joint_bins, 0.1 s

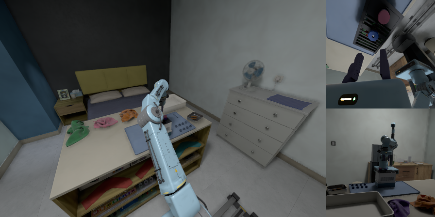R joints -1 58 -65 51 13 114 145, 664 -234 279, 0 0 -100, -74 -68 0, 41. Torso joints 516. Base. Camera 18 138 728, 74 -44 -50, -51 -86 0

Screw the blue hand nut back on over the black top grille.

122 124 121 137 128 130 122 146 128 128 128 128
